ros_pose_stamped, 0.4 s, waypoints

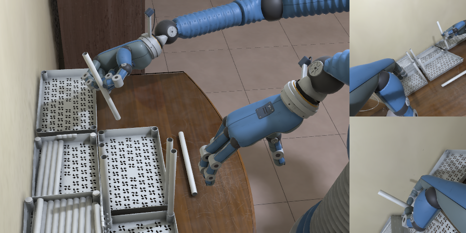R 978 -214 908, 36 93 -9, 85 -36 -39, 0, tips 29 56 175, 33 91 177, 11 72 101, -19 68 90. L 646 219 993, 0 0 -100, -100 0 0, 154, tips 27 17 196, 37 -167 198, 7 -168 200, -22 -169 194. Camera 989 1123 1978, -13 -73 -67, -99 15 4
right_pose: {position: {x: 0.9781, y: -0.2137, z: 0.9075}, orientation: {x: -0.678, y: -0.288, z: -0.471, w: 0.486}}
right_gripper: {position: 0.0000}
right_thumb: {thumb_x: 0.0295, thumb_y: 0.0563, thumb_z: 0.1753}
right_index: {index_x: 0.0329, index_y: 0.0909, index_z: 0.1774}
right_middle: {middle_x: 0.0112, middle_y: 0.0717, middle_z: 0.1011}
right_ring: {ring_x: -0.0186, ring_y: 0.0683, ring_z: 0.0900}
left_pose: {position: {x: 0.6460, y: 0.2190, z: 0.9931}, orientation: {x: -0.707, y: 0.707, z: 0.001, w: 0.001}}
left_gripper: {position: 0.1536}
left_thumb: {thumb_x: 0.0266, thumb_y: 0.0173, thumb_z: 0.1964}
left_index: {index_x: 0.0371, index_y: -0.1671, index_z: 0.1985}
left_middle: {middle_x: 0.0071, middle_y: -0.1677, middle_z: 0.1996}
left_ring: {ring_x: -0.0220, ring_y: -0.1686, ring_z: 0.1937}

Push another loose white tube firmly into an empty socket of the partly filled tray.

right_pose: {position: {x: 1.0291, y: -0.2304, z: 0.8660}, orientation: {x: -0.666, y: -0.242, z: -0.497, w: 0.501}}
right_thumb: {thumb_x: 0.0316, thumb_y: 0.0703, thumb_z: 0.1694}
right_index: {index_x: 0.0355, index_y: 0.0772, index_z: 0.1708}
right_middle: {middle_x: 0.0113, middle_y: 0.0718, middle_z: 0.1010}
right_ring: {ring_x: -0.0186, ring_y: 0.0675, ring_z: 0.0903}
left_pose: {position: {x: 0.6464, y: 0.2189, z: 0.9925}, orientation: {x: -0.707, y: 0.708, z: 0.000, w: 0.000}}
